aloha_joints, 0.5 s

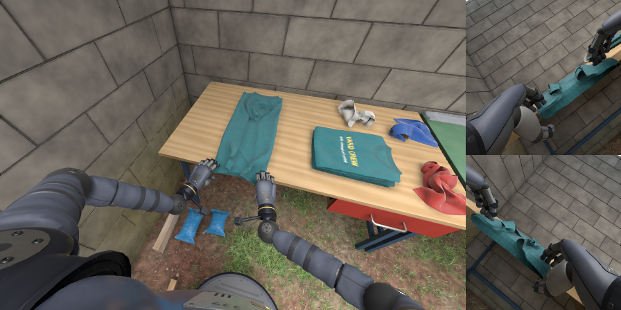R joints 23 17 -76 80 -72 -52 110, 539 18 792, 74 18 -65, 63 16 76, 44, tips 15 18 124, 21 77 125, 4 77 126, -13 75 122, -28 76 109. L joints 44 49 -106 87 -74 -58 146, 543 217 792, 73 -21 -65, -62 18 -76, 45, tips 16 -18 124, 21 -78 126, 4 -78 126, -12 -75 121, -28 -75 109. Torso joints 745. Base. Head 15 50. Camera 124 20 1452, 62 17 -77, 26 -97 0
[0.769, 0.848, -1.846, 1.515, -1.293, -1.019, 2.540, 0.47, 0.016, -0.018, 0.124, 0.021, -0.078, 0.126, 0.004, -0.078, 0.126, -0.012, -0.075, 0.121, -0.028, -0.075, 0.109, 0.407, 0.301, -1.320, 1.397, -1.254, -0.915, 1.926, 0.46, 0.015, 0.018, 0.124, 0.021, 0.077, 0.125, 0.004, 0.077, 0.126, -0.013, 0.075, 0.122, -0.028, 0.076, 0.109, 0.745, 0.000, 0.000, 0.000, 0.263, 0.873]

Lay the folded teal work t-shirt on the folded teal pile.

[0.739, 0.808, -1.836, 1.445, -1.371, -1.101, 2.600, 0.29, 0.015, -0.026, 0.124, 0.021, -0.067, 0.125, 0.004, -0.067, 0.125, -0.012, -0.065, 0.121, -0.028, -0.065, 0.109, 0.415, 0.281, -1.345, 1.322, -1.397, -0.953, 2.063, 0.30, 0.015, 0.025, 0.124, 0.021, 0.068, 0.126, 0.004, 0.068, 0.125, -0.013, 0.065, 0.122, -0.028, 0.066, 0.109, 0.745, 0.000, 0.000, 0.000, 0.262, 0.873]
